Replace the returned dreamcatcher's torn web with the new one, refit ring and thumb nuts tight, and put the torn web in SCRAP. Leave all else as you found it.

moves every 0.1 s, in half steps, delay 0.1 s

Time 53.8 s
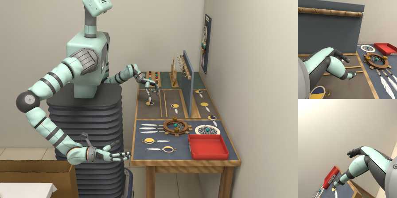C525 R471673500585491552553505415080t513490603i520589604m505590605e376624512 L506669631518567428403500476019t513483605i513438605m506464562e423678696

hold
R500498502
R508500511500498502500
R521508525501492506500e506508499
R536514542502486512500e510518500
R550520562503482518500e516524499
R561524579502480522500e522530498
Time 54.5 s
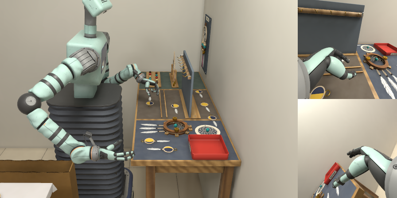C525 R476675505582494557557508418080t513490603i520589604m505590605e377627512 L506669631518567428403500476019t513483605i513438605m506464562e423677696

R567524590498476525500e526536499
R570522597495476527500e530538499
R568516600491478530500e536540500
R568508598487480531500e542540499
R564500588481484528500e548540498
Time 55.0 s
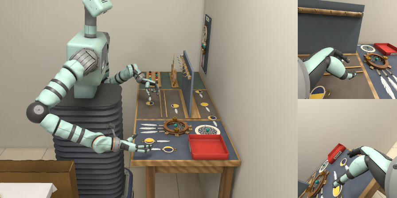C525 R494682531568514572569522431080t513490603i520589604m505590605e385637513 L506669631518567428403500476019t513483605i513438605m506464562e423678696

R558488577474490525500e551540499
R554476562471498521500e553536501
R549464546470504515500e555534502
R542454531469510510500e553530503
R534448518472514505500e551526503
